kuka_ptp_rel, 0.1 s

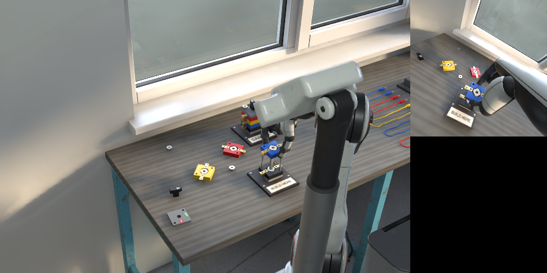R joints 41 2 117 32 54 -83, 520 -212 131, 1 18 -98, 100 4 2, 34, tips 22 28 176, 21 101 178, 9 64 89, -14 61 80, -32 60 72. Torso joints 348. Base. Camera -514 642 1128, 70 -41 -59, -50 -86 0

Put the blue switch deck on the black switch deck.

PTP_REL {A1 0.05, A2 0.00, A3 0.23, A4 0.47, A5 -0.36, A6 0.16}
GRIP(18.8)
